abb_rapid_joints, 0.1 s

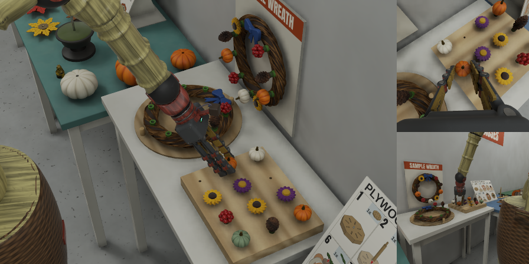R joints -19 13 56 86 87 -22 130, 637 103 32, 51 -22 -83, -38 -92 1, 41. Torso joints 262. Base. Camera 399 -929 1151, 12 71 -69, 98 -19 -3
MoveAbsJ [-19.4,13.2,55.5,86.1,86.8,-22.4,129.9], vmax, fine, tool0;
g_MoveTo 40.8;
Set_torso [261.9];
Set_base [0.0,0.0,0.0];

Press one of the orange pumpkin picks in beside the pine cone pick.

MoveAbsJ [-19.3,12.5,55.9,86.2,86.3,-22.1,130.4], vmax, fine, tool0;
g_MoveTo 31.2;
